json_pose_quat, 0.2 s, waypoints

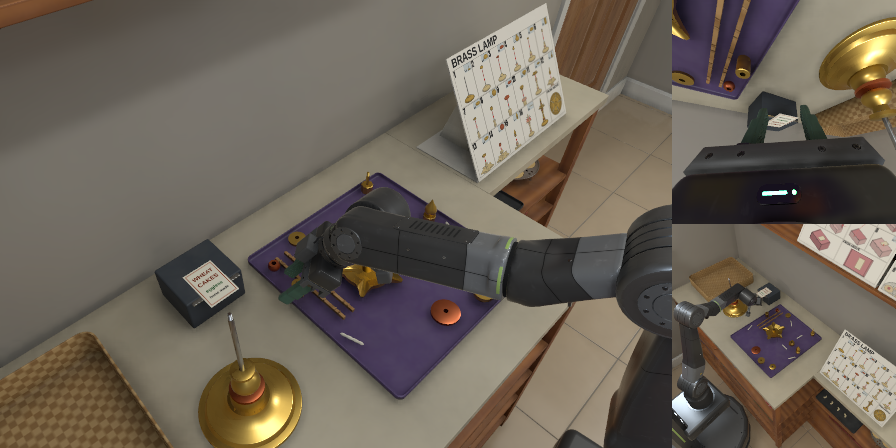R 661 110 121, 52 34 -79, -54 84 1, 46. Base. Camera 265 489 835, 43 -54 -72, -78 -63 1
{"arm": {"position": [0.661, 0.110, 0.121], "rotation": [0.313, -0.265, 0.907, 0.095], "gripper": 0.046}, "base": [0.000, 0.000, 0.000]}

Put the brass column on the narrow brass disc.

{"arm": {"position": [0.684, 0.065, 0.101], "rotation": [0.310, -0.264, 0.909, 0.091]}, "base": [0.000, 0.000, -0.001]}
